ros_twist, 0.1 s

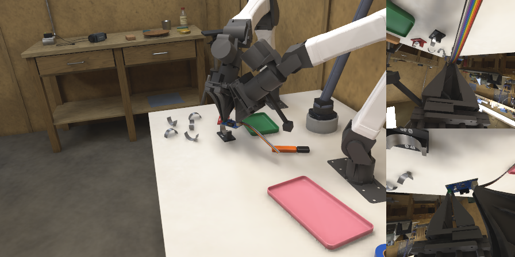R 346 48 110, 41 33 -85, -59 81 3, 6. L 309 90 117, 45 -63 -64, 80 59 -2, 16. Camera 564 950 517, -12 -90 -43, -98 17 -8

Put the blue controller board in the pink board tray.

right_twist: {linear: {x: 0.005, y: -0.018, z: -0.003}, angular: {x: -0.11, y: -0.05, z: 0.06}}
right_gripper: {position: 0.000}
left_twist: {linear: {x: 0.002, y: -0.019, z: -0.006}, angular: {x: -0.09, y: -0.11, z: -0.03}}
left_gripper: {position: 0.006}
